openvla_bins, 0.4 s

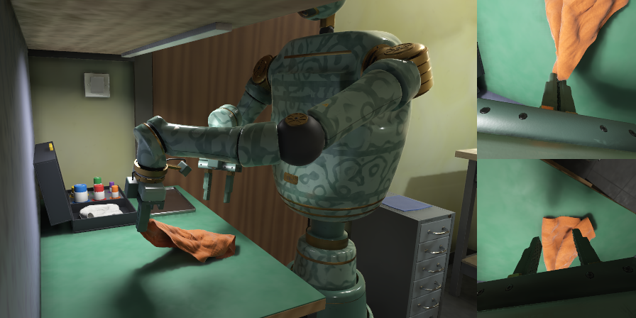R -59 103 995, -11 99 -4, 91 8 -40, 50. L -216 147 822, -23 90 36, 42 43 -80, 2. Base. Camera 404, 3 -98 -19

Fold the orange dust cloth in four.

131 131 126 135 140 130 116 118 140 124 127 128 127 0 128 128 128
